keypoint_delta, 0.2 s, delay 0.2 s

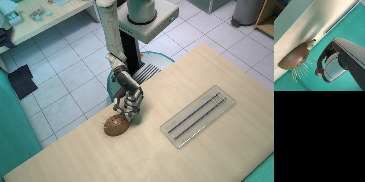R -159 855 439, -33 0 -94, 91 28 -32, 0, tips 24 59 154, 27 74 156, 9 62 100, -14 58 90, -31 56 81. Base. Camera 954, -9 83 55, 99 11 0

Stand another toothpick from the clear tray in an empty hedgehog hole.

R499505500493498502501501499t501503498i501497499m500501500r500500500l501500499 B500500500
